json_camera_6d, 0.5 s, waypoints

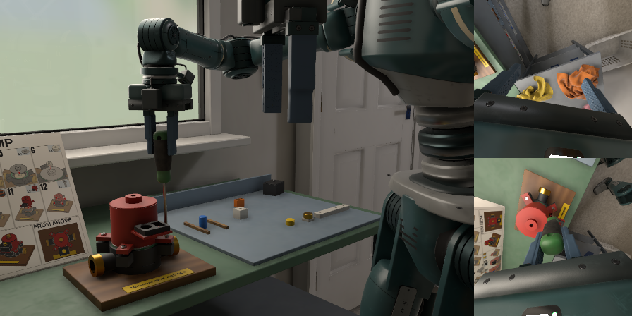R -143 -19 895, 0 98 18, 96 5 -29, 31. L 47 -52 464, 0 99 17, 13 17 -98, 110. Base. Camera 393, 0 -99 -17
{"right": {"position": [-0.143, -0.019, 0.895], "rotation": [0.289, -0.168, 0.942, 0.957, 0.048, -0.286], "gripper": 0.031}, "left": {"position": [0.047, -0.052, 0.464], "rotation": [0.992, -0.024, 0.124, 0.127, 0.170, -0.977], "gripper": 0.110}, "base": [0.000, 0.000, 0.000]}

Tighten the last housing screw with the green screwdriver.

{"right": {"position": [-0.137, -0.020, 0.896], "rotation": [-0.794, -0.106, 0.598, 0.608, -0.138, 0.782], "gripper": 0.022}, "left": {"position": [0.047, -0.052, 0.465], "rotation": [0.992, -0.024, 0.125, 0.127, 0.170, -0.977], "gripper": 0.110}, "base": [0.000, 0.000, 0.000]}
